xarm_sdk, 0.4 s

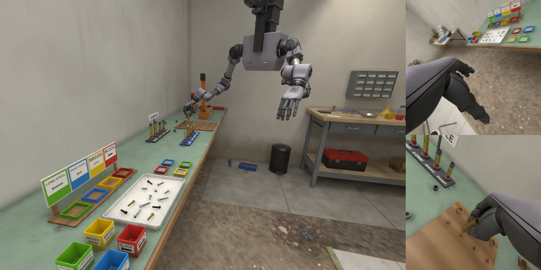R 334 -491 103, 0 0 -100, 68 -73 0, 11, tips 15 34 124, 22 60 125, 5 60 125, -12 42 56, -28 39 52. L 592 424 282, 0 0 -100, -100 0 0, 96, tips 15 12 123, 26 -105 124, 5 -106 125, -16 -106 122, -40 -102 103. Base. Camera 1518 723 464, -71 -63 -31, -67 75 2
right.set_servo_cartesian([333.6, -491.3, 102.7, 179.9, 0.2, 42.8])
right.set_gripper_position(94)
right.move_thumb(14.6, 34.3, 124.0)
right.move_index(21.6, 59.7, 125.0)
right.move_middle(5.0, 60.1, 124.6)
right.move_ring(-11.7, 41.9, 56.1)
right.move_little(-27.5, 39.1, 51.7)
left.set_servo_cartesian([591.9, 424.0, 282.0, 180.0, -0.1, -90.0])
left.set_gripper_position(850)
left.move_thumb(15.0, 12.0, 123.1)
left.move_index(25.9, -105.4, 124.4)
left.move_middle(5.0, -106.2, 125.3)
left.move_ring(-16.1, -106.3, 121.7)
left.move_little(-39.7, -102.0, 103.2)
base.move(0.0, 0.0, 0.0)

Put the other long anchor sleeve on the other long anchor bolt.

right.set_servo_cartesian([413.2, -418.2, 134.8, 180.2, 0.0, 51.6])
right.set_gripper_position(0)
right.move_thumb(16.6, 43.6, 121.1)
right.move_index(21.6, 54.7, 123.2)
right.move_middle(5.0, 56.1, 123.7)
right.move_ring(-11.5, 41.9, 56.1)
right.move_little(-27.3, 39.4, 51.3)
left.set_servo_cartesian([592.5, 424.6, 282.6, 180.0, 0.0, -90.0])
base.move(0.1, 0.1, 0.0)
